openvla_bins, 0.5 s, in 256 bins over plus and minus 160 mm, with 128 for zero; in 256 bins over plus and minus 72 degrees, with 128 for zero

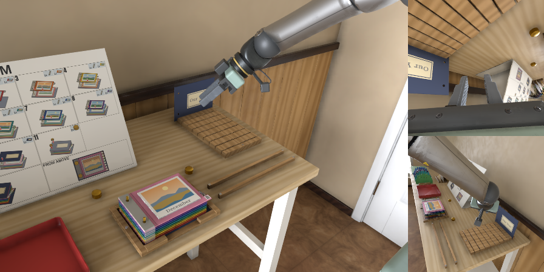R 1 -103 926, -73 60 33, 0 48 -88, 28. Camera 536, 6 -84 -53

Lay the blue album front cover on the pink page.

162 75 195 137 95 131 65
